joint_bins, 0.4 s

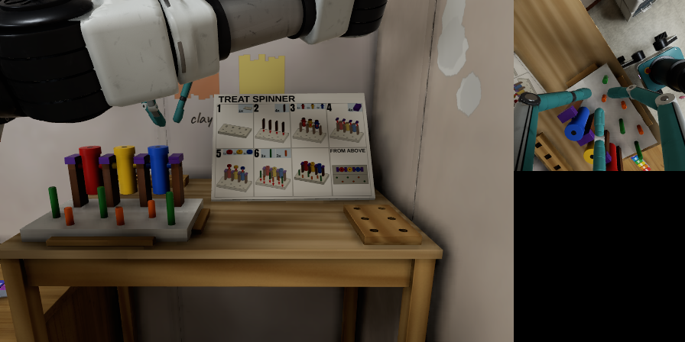R joints 121 61 -80 130 -63 110 133, 308 -218 232, 5 -10 -99, -50 86 -11, 27, tips 0 -20 200, 18 10 199, -17 10 200. Torso joints 280. Camera -298 -439 287, 97 9 -24, 9 -100 -1

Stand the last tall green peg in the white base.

done
